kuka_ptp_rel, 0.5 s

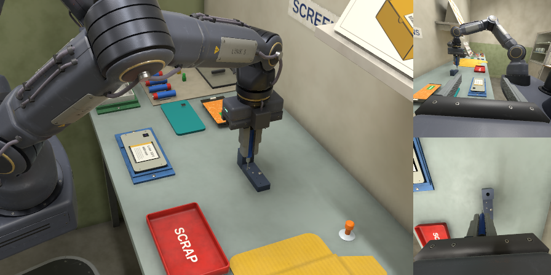R joints 43 34 45 92 -47 69 -61, 480 -334 83, 0 0 -100, 98 -21 0, 12. L joints 20 38 1 110 53 89 -148, 371 100 163, -21 -98 0, -98 21 0, 94. Torso joints 499. Base. Camera -14 -908 640, 46 68 -58, 83 -55 1

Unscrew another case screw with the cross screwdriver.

R: PTP_REL {A1 -0.02, A2 -0.65, A3 0.24, A4 -0.22, A5 0.60, A6 0.63, A7 -0.35}
R: GRIP(0.3)
